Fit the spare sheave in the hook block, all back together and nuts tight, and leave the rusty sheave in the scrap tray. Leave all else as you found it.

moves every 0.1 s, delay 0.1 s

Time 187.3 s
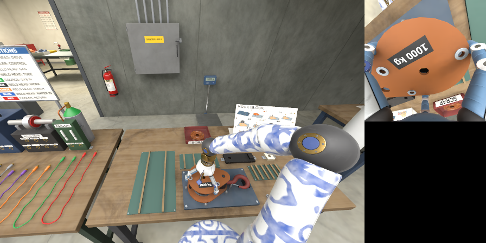C537 R530663349497600502445497583142t500410636i576539640m425543639e571548299

R500498499t500609477m559468380
R500501499500501499500t500608478
R501502499
R501502499t500609480
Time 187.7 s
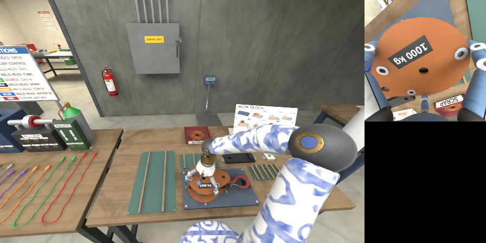C537 R530664349498600502446497584142t500410637i576540640m425542639e571548300

R501502499t500605481
R500502500t500605481
R499502500i439470380
R500502500t500607479
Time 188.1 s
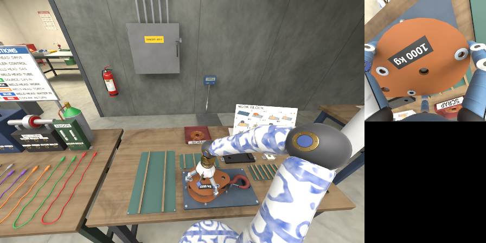C537 R530667349498600502446497584142t500409637i575540640m424542639e571549302

R500502500t500609479i439471380
R500502500t500607481
R500502500t500607481
R500502500t500606481
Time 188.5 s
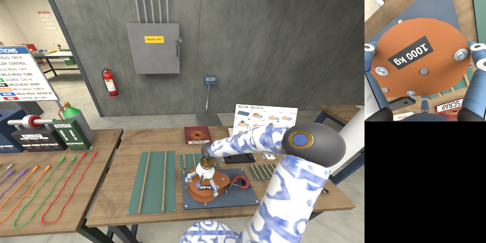C537 R530669349498600502446497584142t500410636i575540640m424542639e571550303

R500502500t500607479e502503503
R500502500t500607479i439472380
R500502500t500607481i439472380
R500502500t500607479
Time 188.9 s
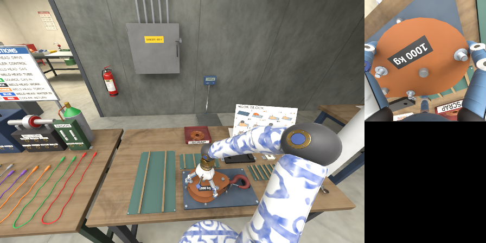C537 R530671349498600503446497584142t500410636i576539640m424542639e571551305

R500501500499500500500t500606481
hold
Rt500607479
Rt500597490i430468381m568464381
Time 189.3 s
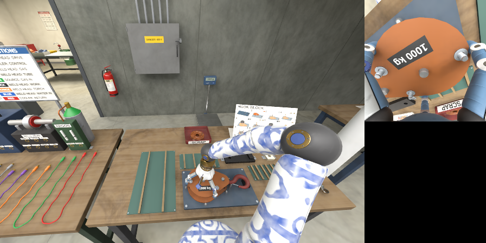C537 R530671349498600503446496584142t500409636i576539640m424542639e570550305

Rt500563508i409454395m590451394
Rt500521508i398445430m602442428
Rt500501500i410450473m592447471
Ri446473504m558469503
